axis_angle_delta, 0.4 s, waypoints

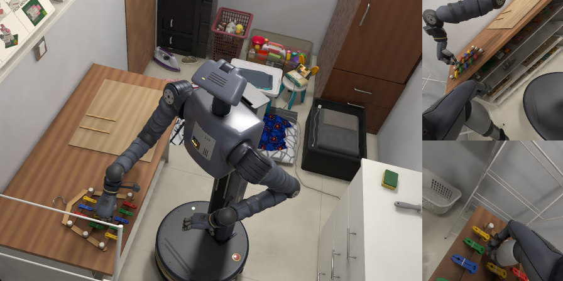R 496 -97 73, 0 0 -100, 85 53 0, 0, tips 14 40 124, 23 47 125, 6 49 125, -10 43 56, -21 41 51. L 199 137 35, 0 0 -100, -50 86 0, 96, tips 15 12 123, 21 -106 124, 4 -106 125, -13 -107 122, -28 -104 102. Base. Camera 870 747 1622, -49 -46 -74, -77 63 11

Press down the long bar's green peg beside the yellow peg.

right position: -0.1 -0.2 1.3; gripper: 3.1; thumb: 0.0 -2.3 0.1; index: 0.3 2.9 0.3; middle: 0.0 2.8 0.2; ring: 0.0 -0.1 0.3; little: 0.0 -0.1 0.5
left position: 0.0 0.0 0.0
base: 0.0 0.0 0.0
